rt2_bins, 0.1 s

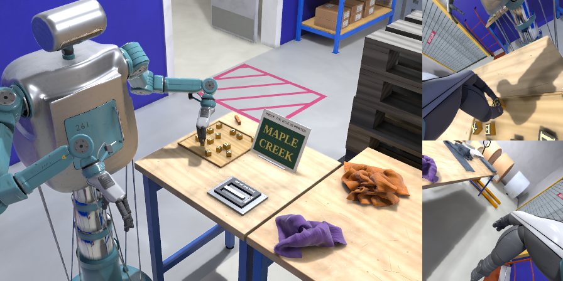R 448 -165 279, 0 0 -100, 100 0 0, 96, tips 15 -12 123, 21 106 124, 4 106 125. L 102 509 69, 0 1 -100, -57 82 1, 9, tips 15 -30 124, 15 -63 125, 7 -44 68. Base. Camera 1453 -781 1274, -60 59 -54, 71 71 -1

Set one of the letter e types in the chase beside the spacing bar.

0 128 128 128 128 128 128 0 128 128 128 128 128 128 128 128 128 145 121 131 127 129 117 255 128 128 128 128 128 128 128 128 127 128 128 128
